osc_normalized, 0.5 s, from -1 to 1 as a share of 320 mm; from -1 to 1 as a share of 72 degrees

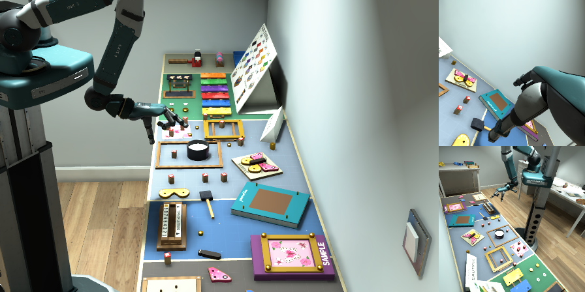R 366 246 224, 37 30 -88, 73 49 48, 72, tips 15 -12 123, 16 105 124, 6 44 74. Base. Camera 1319 -933 1017, -48 73 -48, 83 55 1

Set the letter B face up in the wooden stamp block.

[0.001, 0.000, -0.040, 0.001, 0.001, 0.003, -0.50, 0.000, 0.000, 0.000, 0.000, 0.000, 0.000, 0.000, 0.000, 0.000, 0.000, 0.000, 0.000]
